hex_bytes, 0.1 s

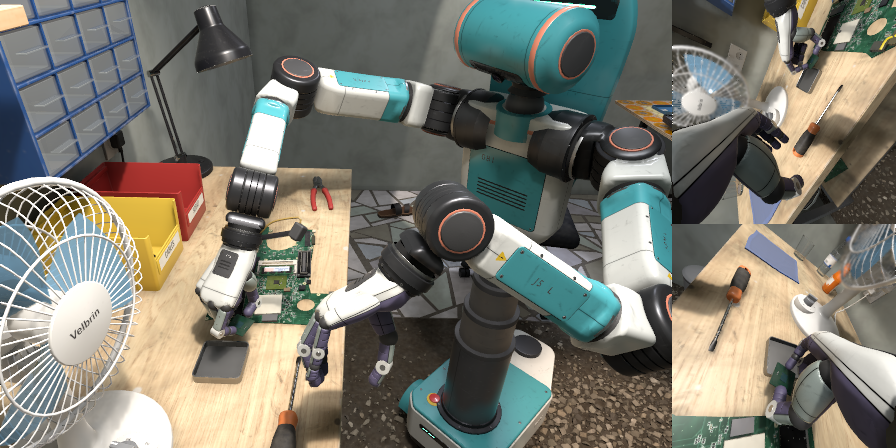R -158 540 552, 5 100 6, -47 8 -88, 9, tips 18 27 104, 18 70 105, 7 32 73, -8 29 67, -17 31 59. L 13 439 372, -4 92 -39, 98 -4 -20, 50, tips 15 -15 122, 21 -80 123, 3 -80 123, -13 -81 119, -28 -82 106. Camera 1455, 0 53 85, 100 0 0

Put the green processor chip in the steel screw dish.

80A8817F48138038DBFFF800800800800800800800800800800800800800800800800800800800800800745800800800800800800800800800800800800800800800
